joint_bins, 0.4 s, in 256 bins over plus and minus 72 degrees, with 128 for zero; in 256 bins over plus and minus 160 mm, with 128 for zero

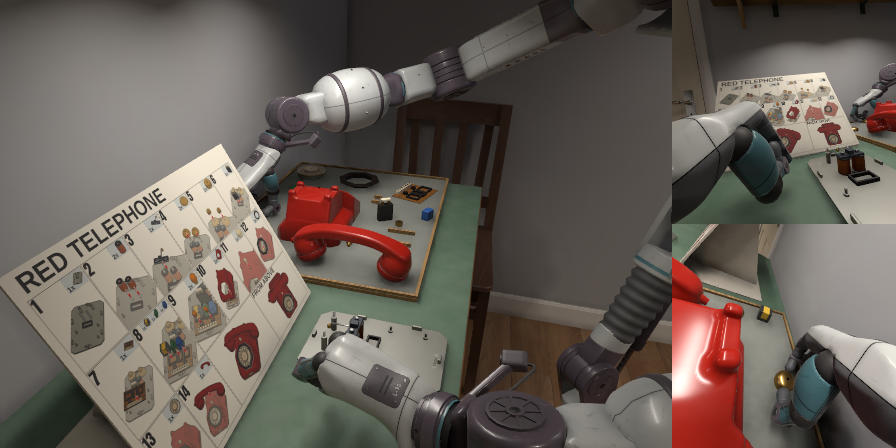R joints 47 54 -36 77 71 -48 -18, 751 -486 9, 0 0 -100, 92 39 0, 18, tips 24 31 133, 25 84 135, 9 55 93. L joints 49 37 -46 79 125 -29 -56, 773 83 56, 14 -71 -69, -70 42 -57, 0, tips 30 -53 101, 26 -59 153, 8 -54 93. Torso joints 523. Base. Camera 924 523 503, -31 -84 -44, -94 34 1

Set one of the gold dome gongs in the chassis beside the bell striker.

128 128 128 128 128 128 128 31 128 130 127 128 127 128 128 127 125 128 128 128 128 128 128 128 0 128 128 128 128 128 128 128 128 128 128 128 128 128
